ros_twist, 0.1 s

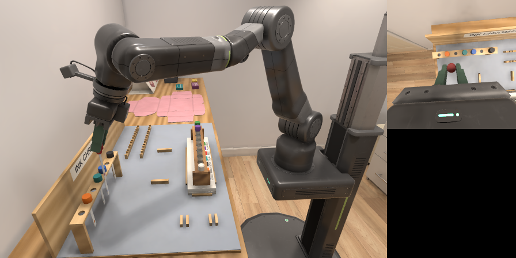R 690 310 271, 38 0 -93, 0 -100 0, 21. Base. Camera 479 782 539, -2 -89 -46, -100 3 -3

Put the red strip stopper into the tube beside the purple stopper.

twist: {linear: {x: -0.161, y: -0.184, z: -0.007}, angular: {x: 0.00, y: 0.00, z: 0.00}}
gripper: {position: 0.000}
cmd_vel: {linear: {x: 0.000, y: 0.000}, angular: {z: 0.00}}
